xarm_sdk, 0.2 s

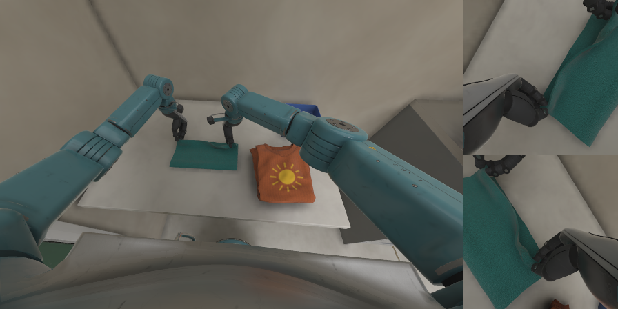R 518 43 888, -43 -13 -90, 85 27 -45, 1, tips 16 41 123, 22 56 125, 4 57 124. L 526 271 889, -58 16 -80, -77 21 60, 0, tips 15 -45 121, 21 -57 124, 5 -54 123. Base. Head 5 56. Camera 122 6 1402, 56 4 -83, 8 -100 0
right.set_servo_cartesian([518.1, 43.0, 888.2, -153.5, -0.2, 107.3])
right.set_gripper_position(7)
right.move_thumb(16.0, 40.8, 123.2)
right.move_index(21.5, 56.4, 124.8)
right.move_middle(3.8, 56.7, 124.5)
left.set_servo_cartesian([526.5, 270.8, 889.4, 143.2, -0.2, -105.3])
left.set_gripper_position(0)
left.move_thumb(14.8, -44.7, 121.4)
left.move_index(21.5, -56.6, 124.2)
left.move_middle(4.6, -53.6, 122.6)
base.move(0.0, 0.0, 0.0)
head.move(4.6, 56.1)

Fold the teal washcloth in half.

right.set_servo_cartesian([524.0, 43.1, 876.4, -153.0, -0.3, 107.3])
right.set_gripper_position(0)
right.move_thumb(17.1, 55.9, 117.1)
right.move_index(20.1, 46.6, 120.9)
right.move_middle(4.0, 53.5, 123.2)
left.set_servo_cartesian([533.0, 270.5, 877.4, 142.4, -0.1, -105.3])
left.move_thumb(17.2, -54.3, 117.3)
left.move_index(20.6, -48.2, 121.1)
left.move_middle(4.8, -53.9, 123.0)
head.move(4.5, 56.1)
